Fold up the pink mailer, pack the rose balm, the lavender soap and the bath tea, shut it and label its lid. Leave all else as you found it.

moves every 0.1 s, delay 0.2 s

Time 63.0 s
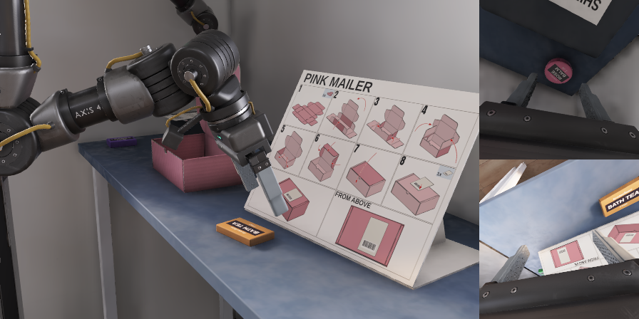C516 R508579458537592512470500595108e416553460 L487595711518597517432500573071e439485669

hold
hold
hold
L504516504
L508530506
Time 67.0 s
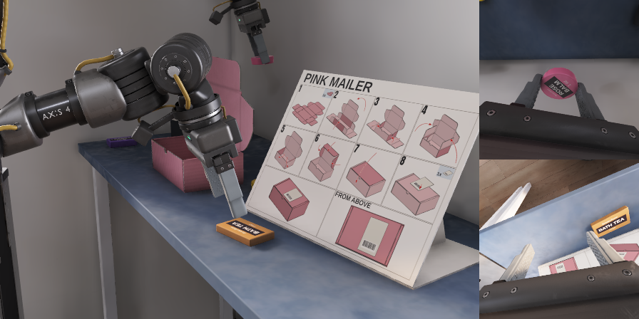C516 R494581460528596509470500595090e406552448 L515547634531595504483502599057e449461669

R489502501500500502500 L520483446500512499500
R489502502500500502497 L521485446500512499500
R489502502499500503500 L521487447500511498500
R489502502499500503497 L521488446500511498500e535491467
R489502501499500502500 L521488445500512499500e534490464
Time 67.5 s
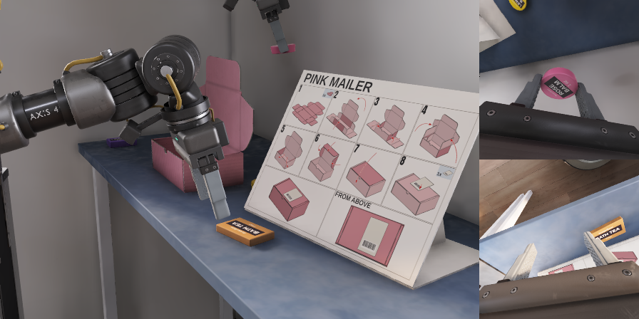C516 R488582460524597508470500595081e403551445 L526538606534594497504501600057e469456656

R489502501499499502497 L520489445500512499500e532492462
R489502501499500503500 L520491444500512498500e530495460
R489501502500500503497 L520492445500511498500e527497460
R490501502500500502500 L519493449500510498500e524497460
R493501502500500501497 L512496468500507499500
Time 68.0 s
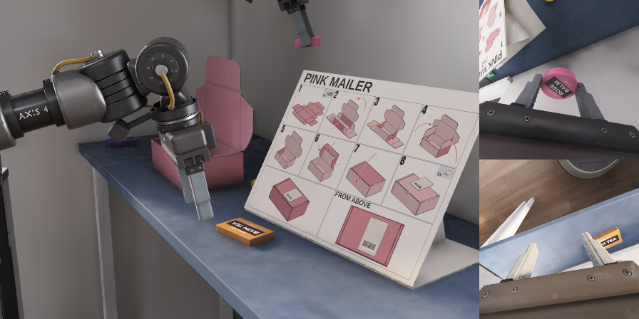C516 R482584461518598505470500595072e400550441 L538532574535593490527500596057e487452637

R497501500 L504498489
hold
hold
hold
hold
